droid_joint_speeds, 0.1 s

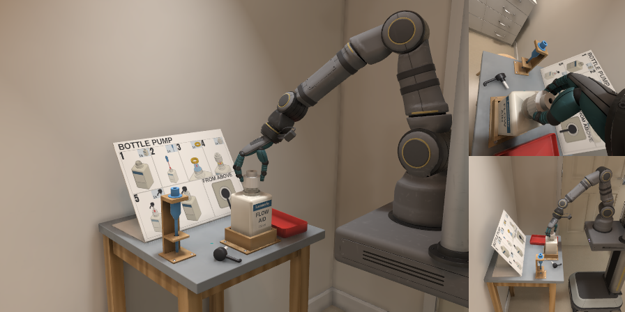R joints 8 9 21 121 38 22 -61, 457 147 987, 1 -2 -100, 75 66 -1, 39, tips 11 14 104, 18 66 105, 3 66 105. Torso joints 571. Base. Camera -284 938 1263, 70 -69 -20, -70 -71 0

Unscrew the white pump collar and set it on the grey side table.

[0.25, 0.66, 0.17, -0.80, -0.43, 1.27, -1.43, 0.70, 0.015, -0.007, 0.006, 0.000, 0.000, 0.000, 0.000, 0.000, 0.000, 0.000, 0.000, 0.000, 0.00]
